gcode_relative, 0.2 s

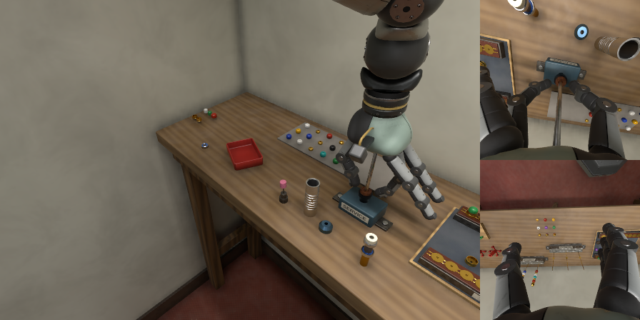R 476 -467 256, 0 0 -100, 0 100 0, 126, tips 0 -75 145, 23 74 147, 0 74 147, -23 74 147. L 628 31 71, 0 -4 -100, -7 100 -4, 28, tips 0 24 145, 23 -103 129, 0 -21 147, -23 -101 131. Base. Camera 220 -122 442, 50 61 -61, 74 -67 -7

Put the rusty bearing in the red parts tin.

T2 G91 G1 X-0.5 Y-0.1 Z-7.8 A0.0 B0.0 C0.0 S28.0
